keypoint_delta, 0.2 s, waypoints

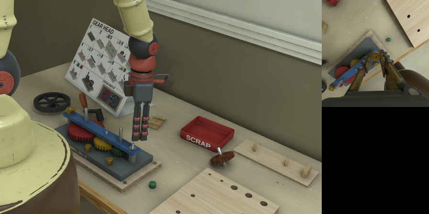R -15 664 1039, 0 100 0, 23 0 -97, 29. Base. Camera 823, 4 48 87, 100 -8 0

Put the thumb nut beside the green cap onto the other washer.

R487508502496500489500500511 B500500500
